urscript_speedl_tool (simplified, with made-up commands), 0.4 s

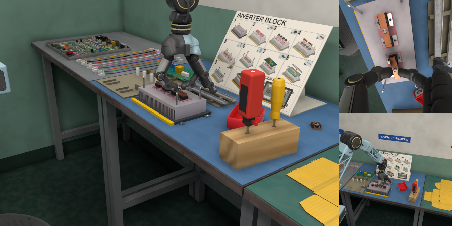R 30 387 1091, -2 100 -3, 95 3 31, 9, tips 0 -18 158, 30 105 172, 0 15 160, -30 105 172. Base. Camera 457, 0 40 92, 100 0 0

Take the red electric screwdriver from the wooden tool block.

speedl(in_tool([0.000, 0.000, -0.028, 0.00, 0.00, 0.00]), a=5)
rq_move(233)
set_thumb([0.000, 0.000, 0.000])
set_index([0.000, 0.030, -0.023])
set_middle([0.000, 0.000, 0.000])
set_ring([0.000, 0.024, -0.018])
set_base([0.000, 0.000, 0.000])
